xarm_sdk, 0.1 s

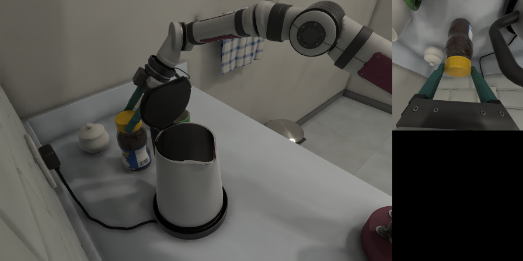R 622 -222 159, 58 23 -78, -37 93 -1, 64. Camera 387 288 535, 10 -78 -62, -100 -9 -4
arm.set_servo_cartesian([621.6, -222.0, 159.4, -179.4, 38.7, -157.8])
arm.set_gripper_position(683)

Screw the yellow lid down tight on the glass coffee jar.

arm.set_servo_cartesian([620.7, -221.7, 144.6, -179.3, 37.4, -164.7])
arm.set_gripper_position(579)
